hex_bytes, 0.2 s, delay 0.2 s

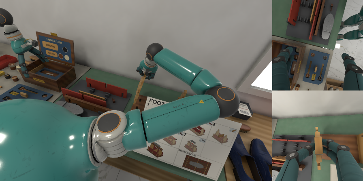R 100 447 649, -3 85 52, 97 14 -19, 5, tips 0 -10 145, 12 12 146, -12 12 146. L -470 440 621, 26 97 -2, -10 1 -99, 126, tips 0 75 145, 12 -74 147, -12 -74 147. Base. Camera 711, 7 66 75, 99 -11 0

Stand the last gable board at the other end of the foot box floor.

7848458C27F07FC83BFFF800800800800800800800800800800800800800800800000800800800800800800800800800800800800
